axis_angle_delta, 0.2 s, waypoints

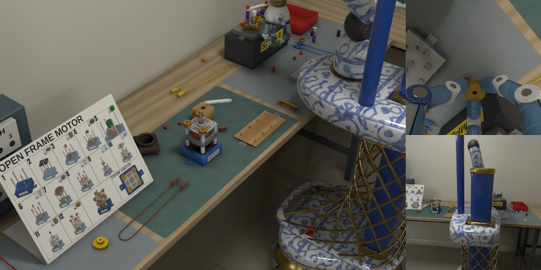R 373 6 175, -1 1 -100, 97 24 0, 18, tips 0 -16 146, 16 8 146, -15 9 146. Base. Camera -622 1702 1257, 49 -62 -61, -79 -62 0

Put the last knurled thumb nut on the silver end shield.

position: -0.6 5.4 0.7; rotation: 0.05 -0.01 1.00 8.0; gripper: 0.3; thumb: 0.0 1.2 -0.5; index: -1.6 -0.9 -0.9; middle: 1.4 -0.8 -0.8
base: 0.0 0.0 0.0
